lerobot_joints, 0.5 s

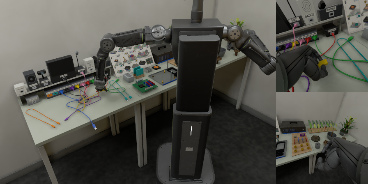R joints -15 50 20 127 66 -67 34, 422 -299 263, 4 50 -87, 100 -9 0, 8, tips 15 25 91, 15 55 92, 5 36 62, -8 34 56, -18 33 50. L joints 143 93 127 74 -88 -42 -121, 188 625 29, 33 -30 -90, -66 -75 1, 4, tips 14 -27 90, 15 -51 91, 5 -36 61, -9 -34 54, -18 -33 49. Torso joints 822. Base. Camera -1231 182 935, 83 11 -54, 10 -99 -5
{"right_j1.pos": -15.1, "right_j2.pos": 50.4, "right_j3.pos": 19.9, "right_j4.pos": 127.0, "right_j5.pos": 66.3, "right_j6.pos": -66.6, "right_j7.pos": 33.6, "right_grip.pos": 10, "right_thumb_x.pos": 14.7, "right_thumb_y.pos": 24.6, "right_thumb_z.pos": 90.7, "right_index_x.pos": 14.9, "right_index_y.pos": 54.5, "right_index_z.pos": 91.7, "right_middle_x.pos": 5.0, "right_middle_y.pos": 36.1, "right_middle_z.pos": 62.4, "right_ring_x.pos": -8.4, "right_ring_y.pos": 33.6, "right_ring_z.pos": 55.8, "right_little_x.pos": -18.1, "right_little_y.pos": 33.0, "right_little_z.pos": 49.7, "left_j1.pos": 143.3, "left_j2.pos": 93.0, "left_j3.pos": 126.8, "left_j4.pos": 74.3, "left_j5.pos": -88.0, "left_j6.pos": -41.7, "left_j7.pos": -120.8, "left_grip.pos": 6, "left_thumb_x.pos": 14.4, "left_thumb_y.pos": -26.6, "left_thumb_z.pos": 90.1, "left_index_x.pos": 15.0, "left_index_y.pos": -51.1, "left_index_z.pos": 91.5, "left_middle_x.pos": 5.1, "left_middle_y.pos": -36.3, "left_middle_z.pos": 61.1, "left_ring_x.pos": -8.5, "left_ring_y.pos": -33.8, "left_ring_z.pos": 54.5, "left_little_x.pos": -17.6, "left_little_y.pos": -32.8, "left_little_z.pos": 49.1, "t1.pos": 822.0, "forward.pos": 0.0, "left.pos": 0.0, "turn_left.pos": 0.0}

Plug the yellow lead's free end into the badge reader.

{"right_j1.pos": -15.1, "right_j2.pos": 50.4, "right_j3.pos": 19.9, "right_j4.pos": 127.0, "right_j5.pos": 66.4, "right_j6.pos": -66.6, "right_j7.pos": 33.6, "right_grip.pos": 10, "right_thumb_x.pos": 14.7, "right_thumb_y.pos": 24.6, "right_thumb_z.pos": 90.7, "right_index_x.pos": 14.9, "right_index_y.pos": 54.5, "right_index_z.pos": 91.7, "right_middle_x.pos": 5.0, "right_middle_y.pos": 36.1, "right_middle_z.pos": 62.4, "right_ring_x.pos": -8.4, "right_ring_y.pos": 33.6, "right_ring_z.pos": 55.8, "right_little_x.pos": -18.1, "right_little_y.pos": 33.0, "right_little_z.pos": 49.7, "left_j1.pos": 146.8, "left_j2.pos": 70.0, "left_j3.pos": 126.0, "left_j4.pos": 99.5, "left_j5.pos": -28.6, "left_j6.pos": -30.2, "left_j7.pos": -140.0, "left_grip.pos": 0, "left_thumb_x.pos": 18.2, "left_thumb_y.pos": -51.2, "left_thumb_z.pos": 73.4, "left_index_x.pos": 21.0, "left_index_y.pos": -28.2, "left_index_z.pos": 73.5, "left_middle_x.pos": 5.2, "left_middle_y.pos": -36.4, "left_middle_z.pos": 55.2, "left_ring_x.pos": -8.5, "left_ring_y.pos": -33.7, "left_ring_z.pos": 51.1, "left_little_x.pos": -17.3, "left_little_y.pos": -32.9, "left_little_z.pos": 45.3, "t1.pos": 821.6, "forward.pos": 0.0, "left.pos": 0.0, "turn_left.pos": 0.0}
